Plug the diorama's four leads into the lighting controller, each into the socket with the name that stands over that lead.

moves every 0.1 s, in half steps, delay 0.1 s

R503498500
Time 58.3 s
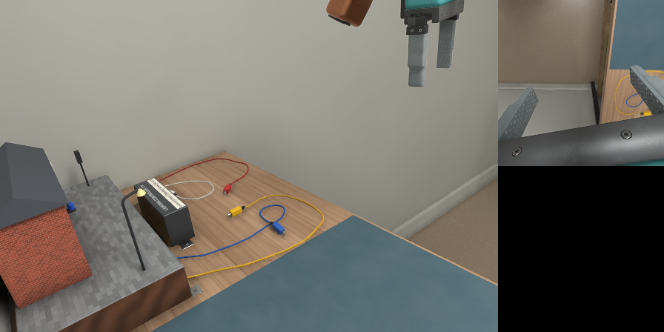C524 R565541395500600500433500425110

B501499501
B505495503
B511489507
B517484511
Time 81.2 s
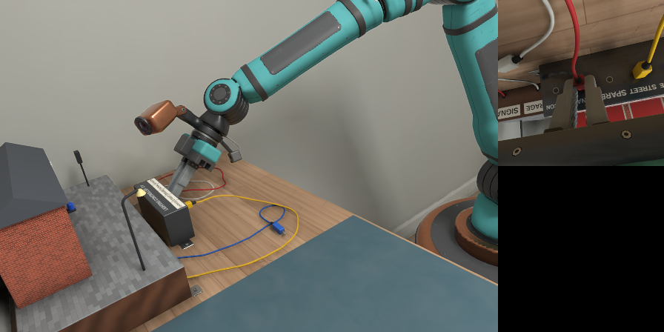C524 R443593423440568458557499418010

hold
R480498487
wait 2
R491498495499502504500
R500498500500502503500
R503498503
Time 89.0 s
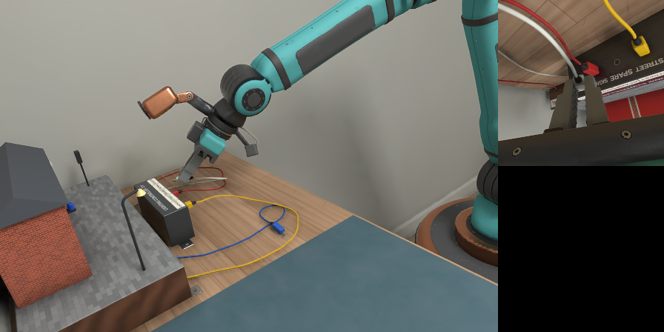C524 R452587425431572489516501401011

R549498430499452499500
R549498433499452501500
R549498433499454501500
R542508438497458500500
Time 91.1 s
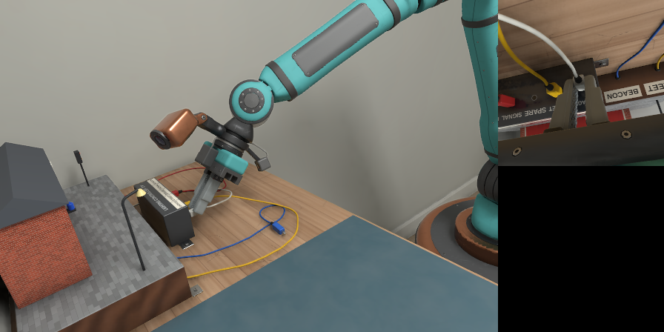C524 R459593403443573462555500416011

R475498485
R478498485496502507500
R478498485
hold
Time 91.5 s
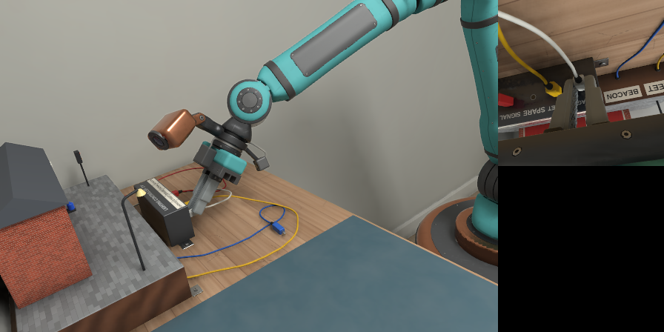C524 R459593403443573462555500417011

hold
hold
hold
hold
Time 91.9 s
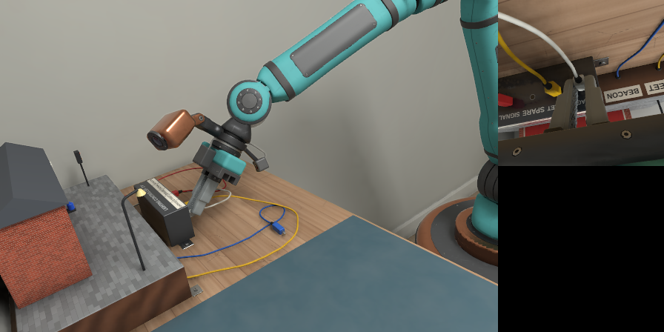C524 R458593403443573462555500416011

R480498487
R480498487496500507500
hold
R478498485
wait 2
R490498493497500506500
R500498500499502504500
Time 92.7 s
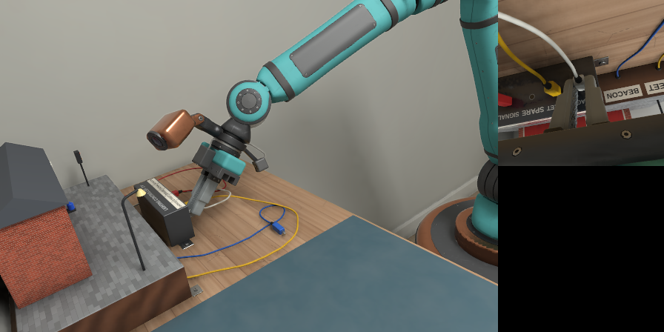C524 R458594402443573462555500417010

R503498500
R503498500
R503498500499500501500
hold
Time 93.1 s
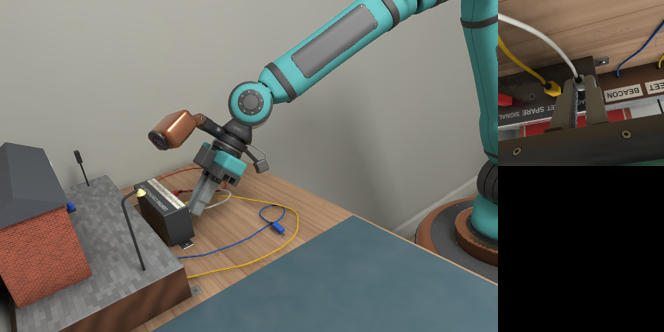C524 R458594402442572462554500416010

hold
hold
R503498500500500500511
hold
hold
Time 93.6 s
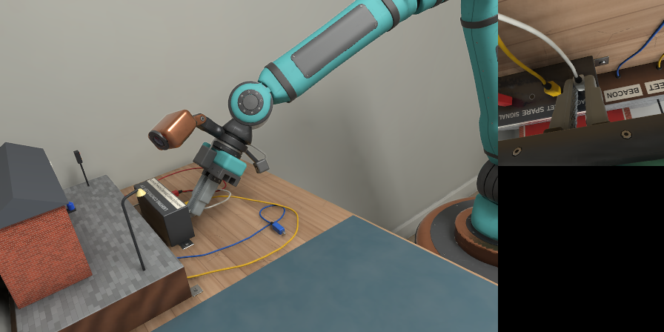C524 R458594402442572462555500416014

hold
hold
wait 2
R510476507
R517460511500496500500
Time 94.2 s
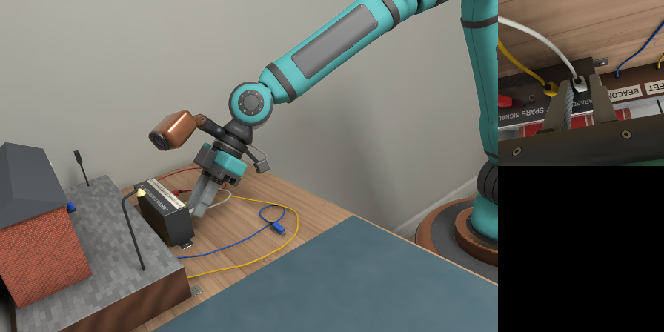C524 R458594402442572462555500416021

R531450510500486500500
R538456506499472501500
R542472499499460501500
R541484494499454501500
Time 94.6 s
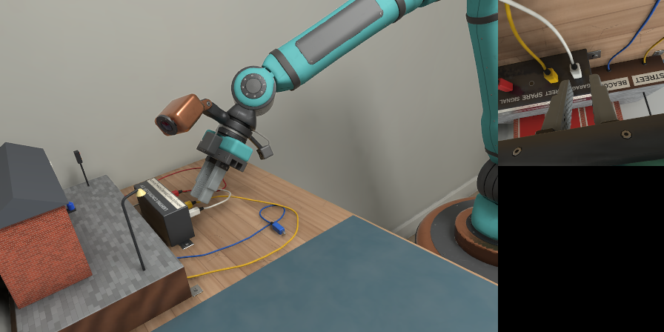C524 R464587404447572455564500423021

R541492492497452500500
R541494492497450500500
R542496490497450500500
R541496492497450500500
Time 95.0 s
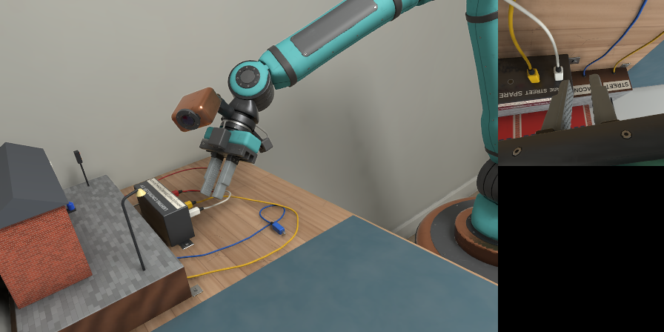C524 R470586402461571442583500444021

R541498492497452500500
R541498492497452500500
R541498492497450500500
R541498492497450500500
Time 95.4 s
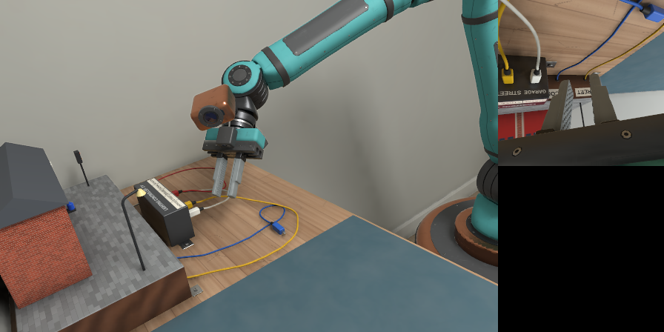C524 R476586400477570432595500468021

R539498493497450500500
R541498492499450499500
R542500493499450499500
R542502493499452499500
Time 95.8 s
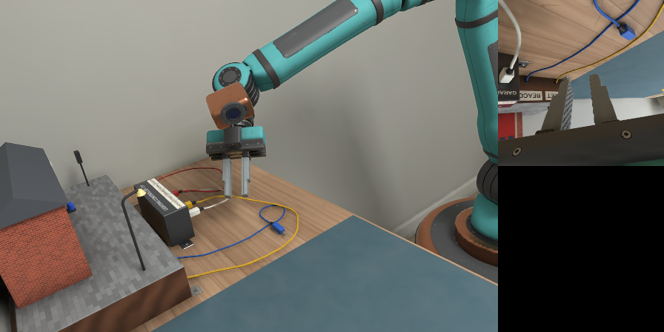C524 R482586399495570428600500493021

R541506494499452499500
R541508494499452499500
R541512494499450499500
R539514493499450499500
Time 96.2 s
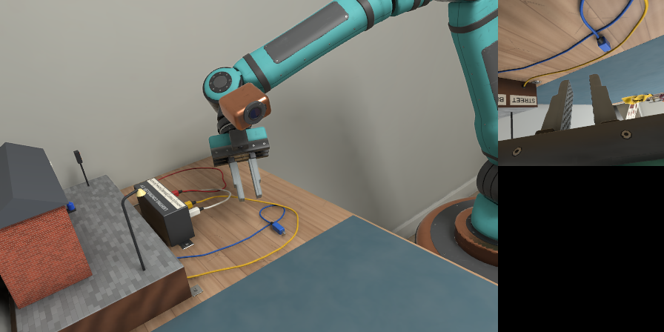C524 R488588398514569429598500520021

R539514493499452499500
R538512494499456499500
R531510496499464499500
R523506499499472499500
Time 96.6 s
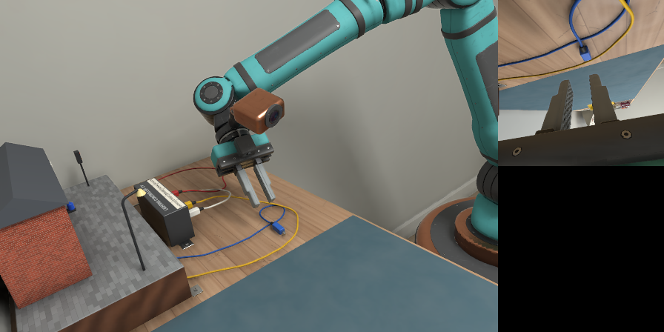C524 R495591397534568436588500547021

R514502500
hold
hold
hold
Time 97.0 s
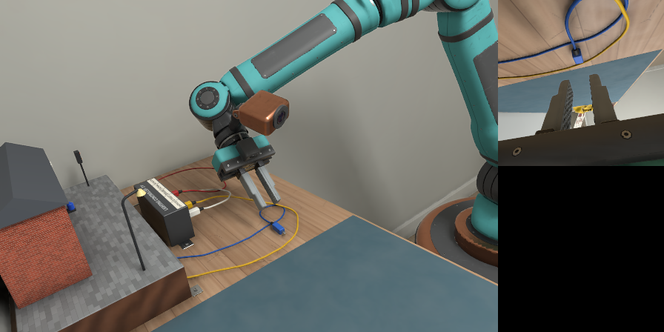C524 R496591396539568438585500553021

R507512493501500501500
R512528484503502503500
R516542480503504503500
R515546481503504503500
R511540488
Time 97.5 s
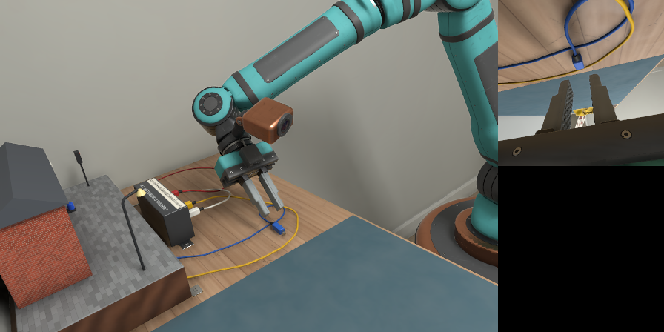C524 R498596394538569438585500552021

R508534494
R504520498
R503508500
hold
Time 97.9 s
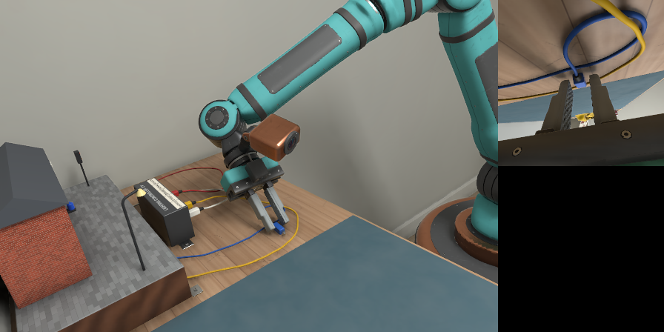C524 R499602393537570439586500552021

R503498500500500500478
hold
hold
hold
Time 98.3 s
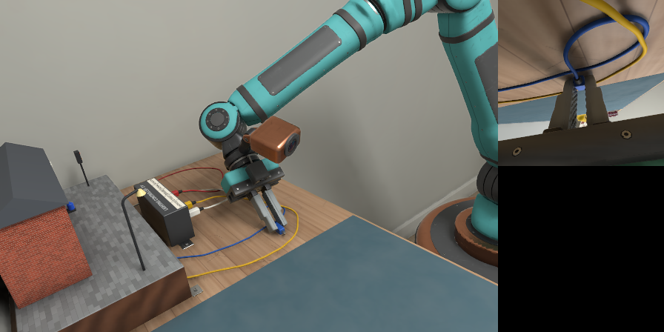C524 R499602393537570439586500552011

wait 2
R494478497500506500500
R484456493500512500500
R473428488500520500500
R463414490500526500500
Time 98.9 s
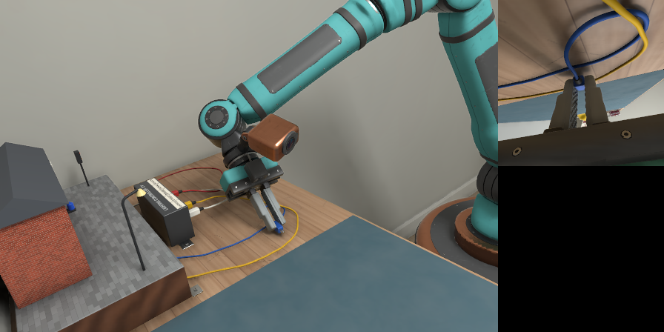C524 R497599392535570437588500548010

R453424503500534500500
R447444522499540501500
R442468539499546501500
R442484550499548501500
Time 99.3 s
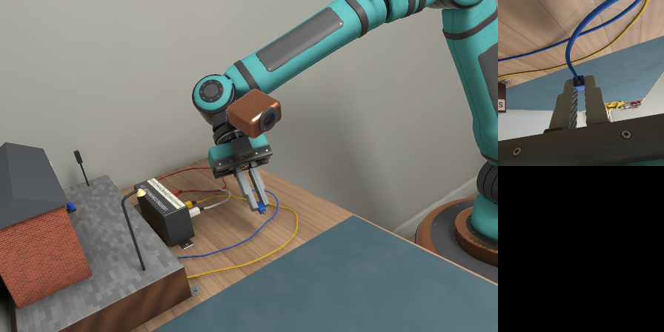C524 R491588392525570433594499534010

R441494554499550501500
R441498557499550501500
R440496559499552501500
R443496558499552501500
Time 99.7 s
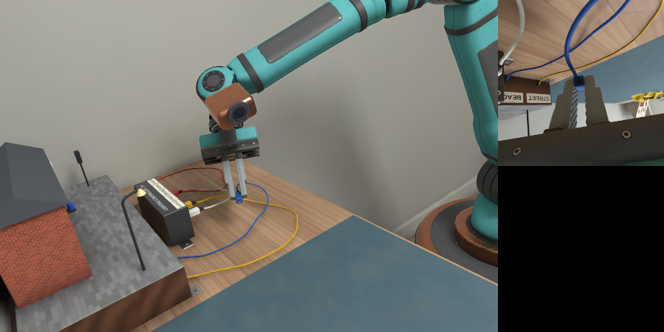C524 R481587400506569428600499507010

R443498558499552501500
R443498558499550501500
R441498560499550501500
R441498560499550501500
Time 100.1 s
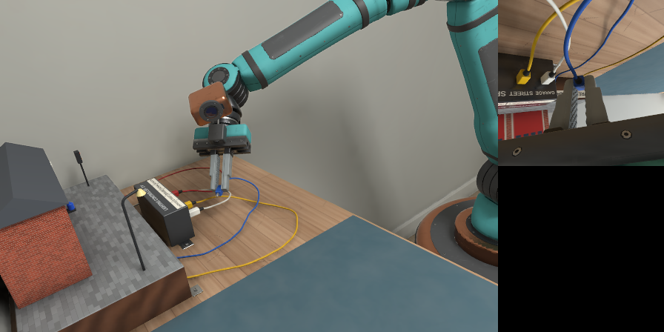C524 R470587410483569429597499475010

R443496558500552503500
R443496558500552503500
R441496560500552503500
R443496561500550503500
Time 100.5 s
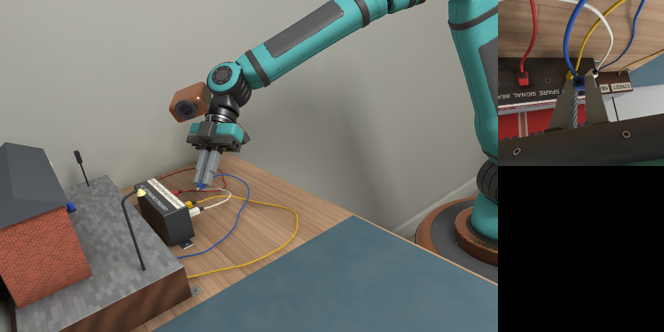C524 R460587420463568437586499449010

R441498560500550503500
R443500558500550503500
R445510553500546503500
R449522543500540503500
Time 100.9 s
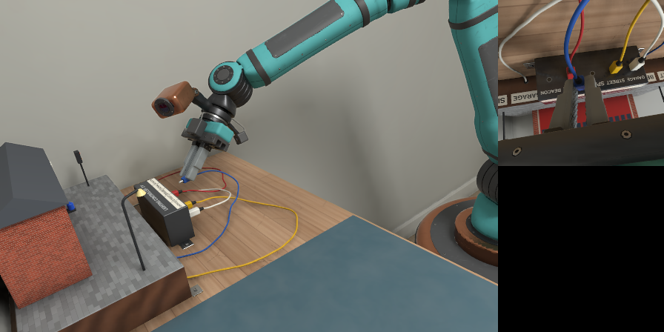C524 R451587428448568448571499429010

R461532524500528503500
R472534507
R481526496
R489514495
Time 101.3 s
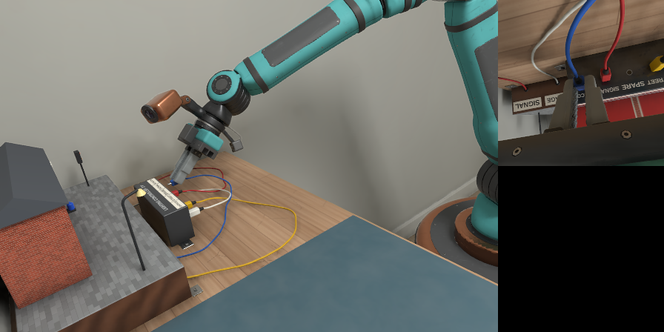C524 R444592433439567458557500418010

hold
R500496497
hold
hold
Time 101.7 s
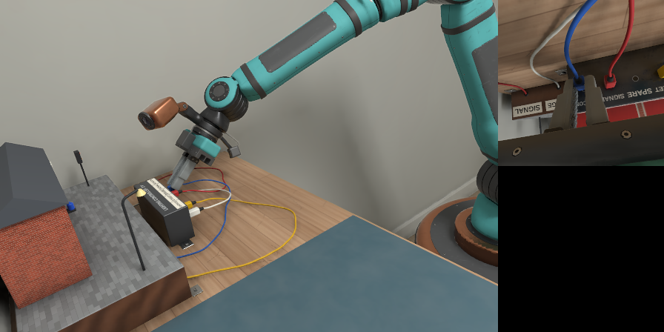C524 R442594433438567458556500417010

R501496501
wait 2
R497496500
R494496497
R489496495
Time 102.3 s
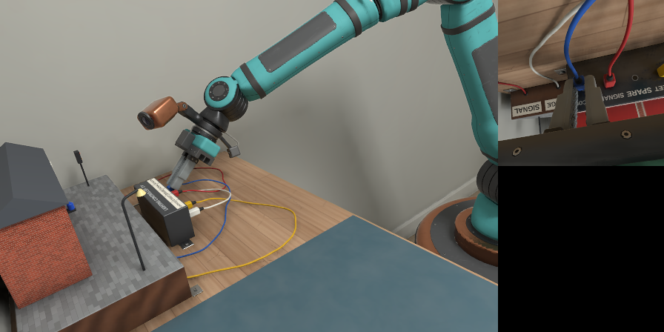C524 R442594432438567458556500417010

R486496492
R480496487499500501500
R475498482497500503500
R473498483
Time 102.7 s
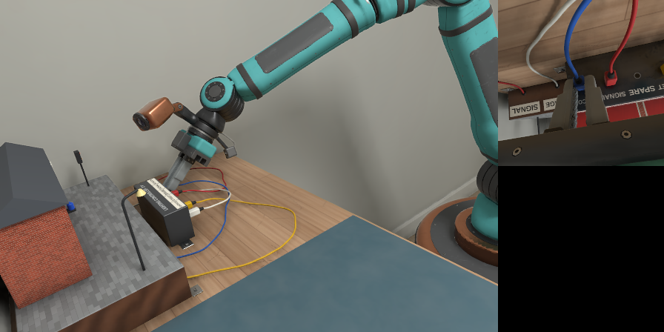C524 R440594431439568458556500417010

R474498484
hold
R475498485496502507500
hold
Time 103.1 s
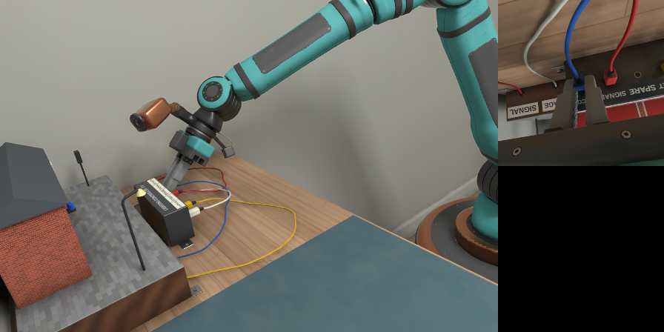C524 R439594431440568458557499418010

hold
hold
R491498495499502504500
R501498501
R503498503500502503500
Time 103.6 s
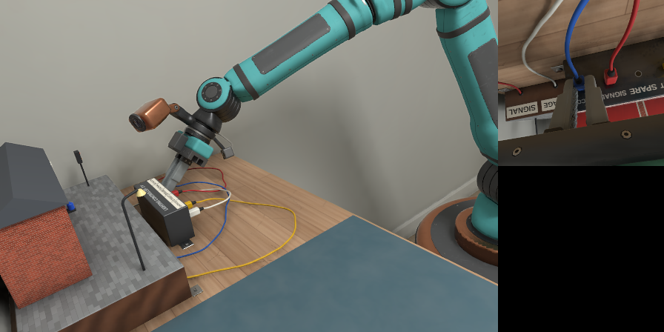C524 R438594430440568458557499418010

hold
hold
hold
hold
